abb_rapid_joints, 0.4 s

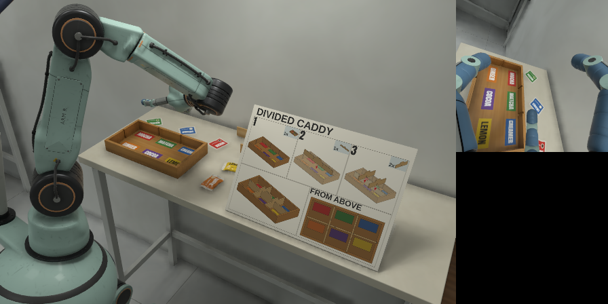R joints 36 2 117 66 99 -50, 356 13 1085, 21 92 -32, 98 -20 7, 112, tips 0 -66 146, 55 32 147, -55 32 146. Torso joints 150. Base. Camera -459 -827 1647, 67 50 -55, 60 -80 1
MoveAbsJ [36.1,2.3,117.3,66.2,98.5,-49.9], vmax, fine, tool0;
g_MoveTo 112.0;
Set_thumb [0.0,-65.6,146.4];
Set_index [54.7,31.7,146.5];
Set_middle [-54.7,31.6,146.5];
Set_torso [149.7];
Set_base [0.0,0.0,0.0];

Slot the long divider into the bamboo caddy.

MoveAbsJ [34.2,9.2,100.4,55.4,92.0,-45.5], vmax, fine, tool0;
g_MoveTo 81.7;
Set_thumb [0.0,-54.0,146.5];
Set_index [38.6,22.2,146.6];
Set_middle [-38.6,22.1,146.6];
Set_base [-0.2,0.1,0.0];
